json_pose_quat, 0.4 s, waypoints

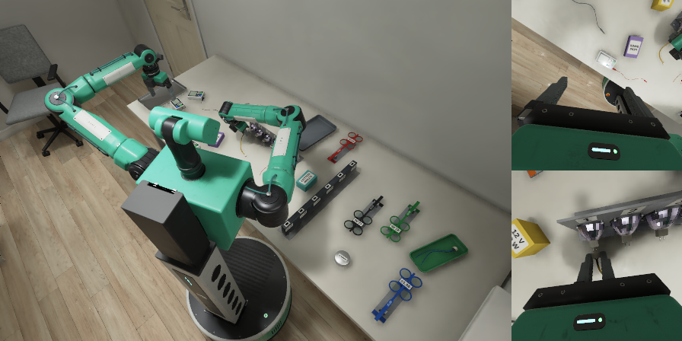R 604 152 46, 31 -13 -94, -39 -92 0, 16. L 462 466 332, 0 0 -100, 0 -100 0, 110. Camera -370 -512 1170, 52 35 -78, 41 -90 -13
{"right": {"position": [0.604, 0.152, 0.046], "rotation": [0.033, 0.965, -0.199, 0.167], "gripper": 0.016}, "left": {"position": [0.462, 0.466, 0.332], "rotation": [0.001, 1.000, 0.001, 0.000], "gripper": 0.110}}

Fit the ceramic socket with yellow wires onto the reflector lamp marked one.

{"right": {"position": [0.609, 0.150, 0.046], "rotation": [0.033, 0.965, -0.198, 0.167], "gripper": 0.000}}
